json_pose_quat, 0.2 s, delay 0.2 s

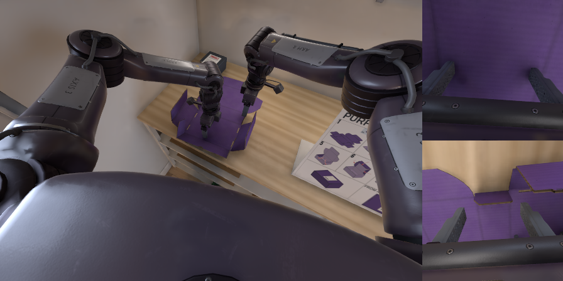R 594 -22 100, 0 0 -100, -99 16 0, 80. L 505 126 15, 0 0 -100, 99 -15 0, 110. Base. Camera 113 18 631, 45 12 -88, 26 -97 0
{"right": {"position": [0.594, -0.022, 0.100], "rotation": [0.001, -0.649, 0.760, -0.001], "gripper": 0.080}, "left": {"position": [0.505, 0.126, 0.015], "rotation": [0.001, -0.759, -0.651, -0.001], "gripper": 0.110}, "base": [0.000, 0.000, 0.000]}

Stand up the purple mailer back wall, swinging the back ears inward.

{"right": {"position": [0.597, -0.023, 0.091], "rotation": [0.001, -0.649, 0.761, 0.000]}, "left": {"position": [0.504, 0.126, -0.001], "rotation": [-0.001, -0.760, -0.650, -0.002]}}
